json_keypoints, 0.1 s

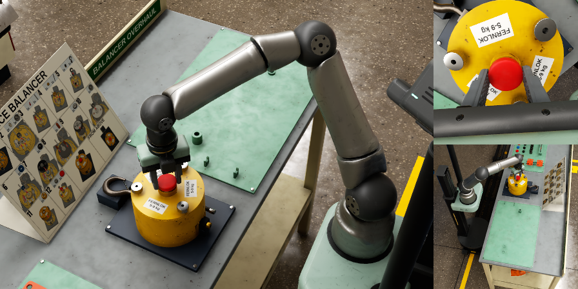R 486 165 1087, 0 0 -100, -72 -69 0, 44. Camera -28 951 2236, 29 -60 -74, -91 -42 -1
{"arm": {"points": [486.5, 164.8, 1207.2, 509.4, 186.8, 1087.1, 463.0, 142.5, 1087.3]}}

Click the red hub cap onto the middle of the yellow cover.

{"arm": {"points": [486.4, 164.6, 1197.2, 505.8, 183.4, 1077.2, 466.6, 145.8, 1077.2]}}
